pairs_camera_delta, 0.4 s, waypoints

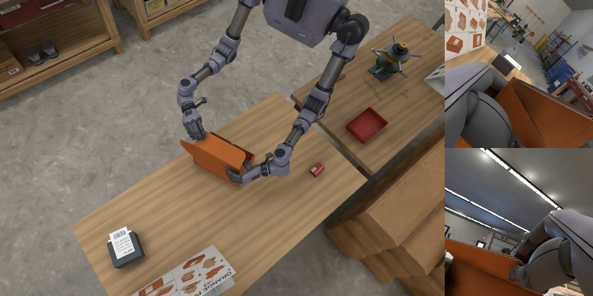R -82 -50 1265, 41 91 9, -1 11 -99, 0, tips 15 42 124, 21 55 125, 5 54 125, -11 51 121, -29 49 110. L 34 84 1286, -84 -36 39, 50 -79 35, 43, tips 14 -5 124, 22 -63 126, 5 -63 125, -12 -65 122, -34 -74 109. Base. Camera 2190, 5 -43 -90

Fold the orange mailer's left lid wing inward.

R: position x=+1 y=+1 z=+2 rotation rx=+0.4 ry=+0.0 rz=-0.2 thumb thumb_x=+7 thumb_y=+40 thumb_z=-26 index index_x=-2 index_y=-23 index_z=-11 middle middle_x=+0 middle_y=-14 middle_z=-7 ring ring_x=+0 ring_y=-5 ring_z=-2 little little_x=+0 little_y=+1 little_z=+0 | L: position x=-4 y=+4 z=-1 rotation rx=+0.0 ry=+0.0 rz=-0.1 grip=-21 thumb thumb_x=+1 thumb_y=-2 thumb_z=+0 index index_x=-1 index_y=+9 index_z=+0 middle middle_x=+0 middle_y=+8 middle_z=+0 ring ring_x=+0 ring_y=-1 ring_z=+0 little little_x=+0 little_y=+0 little_z=+0 | base forward=+0 left=+0 turn_left=+0.0
